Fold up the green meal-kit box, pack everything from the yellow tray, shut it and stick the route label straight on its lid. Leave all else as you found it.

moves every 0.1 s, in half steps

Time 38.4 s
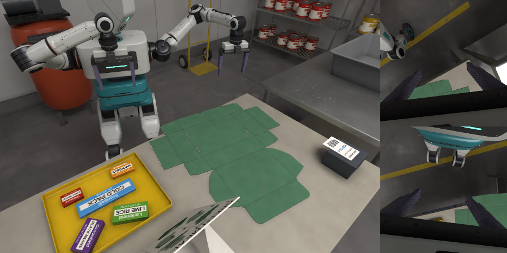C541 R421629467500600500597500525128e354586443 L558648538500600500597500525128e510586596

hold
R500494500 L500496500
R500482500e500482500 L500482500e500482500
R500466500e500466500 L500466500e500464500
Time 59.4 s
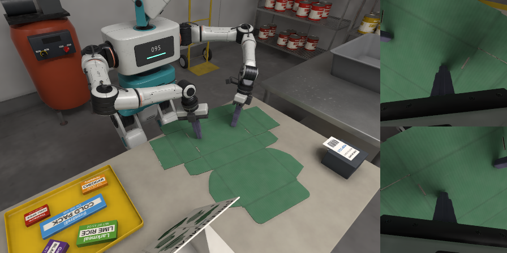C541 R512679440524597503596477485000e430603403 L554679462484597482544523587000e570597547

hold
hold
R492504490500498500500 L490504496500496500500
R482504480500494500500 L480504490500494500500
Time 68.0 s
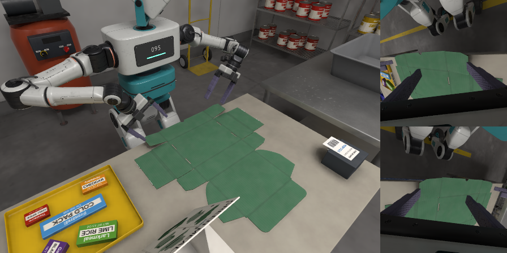C541 R461662437545583535565444550128e356602411 L532663491455583466566556550128e557624587

R472530495518500476500 L514530524482500524500
R488520502518500476500 L502520512482500524500
R504504506518500476500 L492504500482500524500
R514492510516500478486 L486492490484500522486
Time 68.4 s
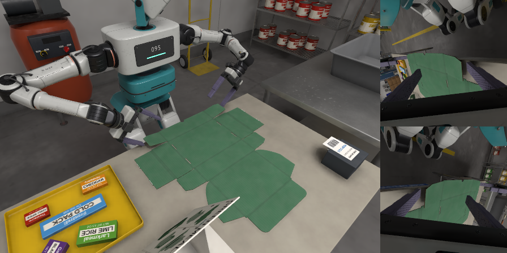C541 R458667437559567546553426540128e346602418 L533666494441567455553575540128e553619597

R520488512512500484500 L482490486488500516500
R520494514504500494460 L478494486496500506460
R520502518496500506473 L478500486504500494471
R518504514490500512464 L484506488510500486463
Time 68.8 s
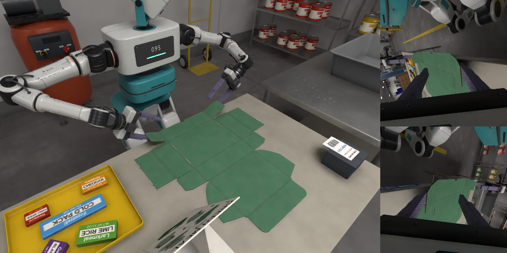C541 R462665440562562548549422538087e348603417 L529665491438562452549579537087e552623596

R512506508488500516500 L490508492512500484500
R504508502488500516461 L494510496512500486462
R498512498492500512500 L502512502508500488500
R492514494496500504479 L506514506504500494479
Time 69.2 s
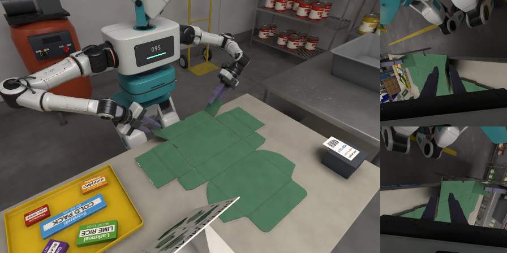C541 R463667441555572542558431544027e353604413 L528667490445572458558569544028e554623593

R484520488498500502500 L514520512
R484518490 L514518512
R492510494 L508508506
R498502498
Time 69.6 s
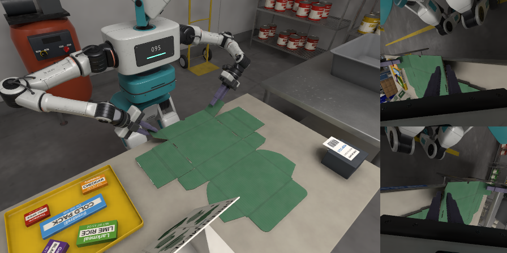C541 R460671439554573542558432544016e351604414 L530671492446573458558568544016e554622594

hold
R500500500500500500484 L502500500500500500484
hold
hold
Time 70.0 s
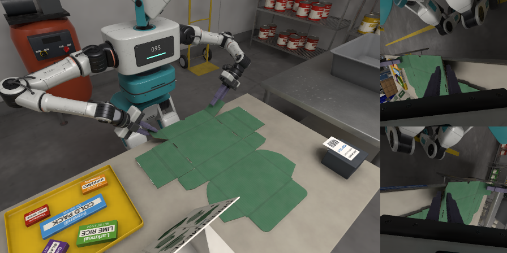C541 R460671438554573542558432544007e351604414 L531671492446573458558568544016e554622594

hold
hold
hold
hold
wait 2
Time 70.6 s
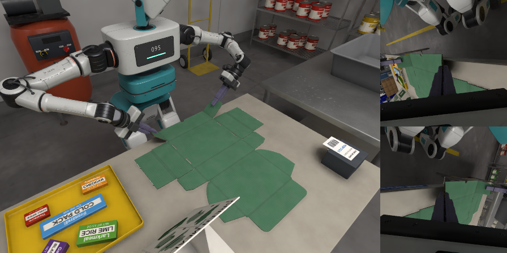C541 R460671439554573542558432544002e351604414 L531670492445573458557569544002e554622594

R502494492518502508500 L508496494514498514500
R506488484538504517500e537504473 L514490490525498530500
R510488478546506521500e543504469 L518488486529496537500
R508488478544506521500e545506471 L516490486531494537500
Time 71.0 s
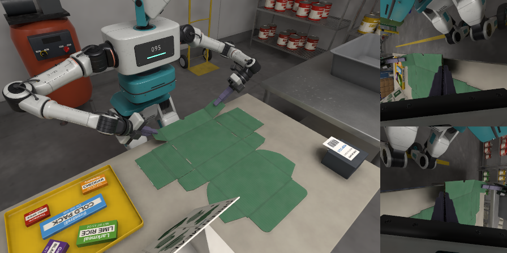C541 R462669436548566557565429527002e357605410 L533668490432566468543571556002e556632583

R506492480544510521500 L516494486531492537500
R508496480544512519500 L516496488529490537500
R506500480544516517500 L516500490527486537500
R504502480542518515500 L516502492525482536500
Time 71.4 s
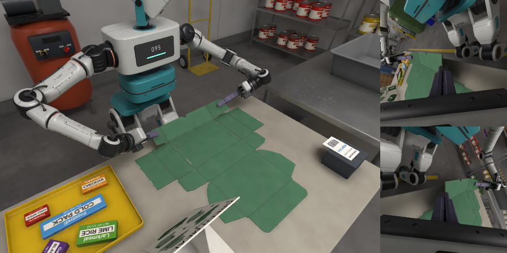C541 R463667431546545576574433494002e366609405 L537667487414546476514566574002e557638570

R502506482540522517500 L514506492525476534500
R500508482538526519500 L512508492525472532500
R498512482532530525500 L512510492530468527500
R498514482525534528500 L510512492534464519500
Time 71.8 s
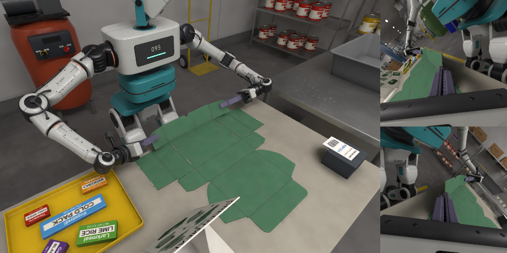C541 R464667428557526578576448462002e368614405 L539668486410527465483552584002e555642569

R496516484521536532500 L508512494536462513500
R494516488519534534500 L506514498536464513500
R492516492519534536500 L504514500538464511500
R492516494519532536500 L502514500540466509500
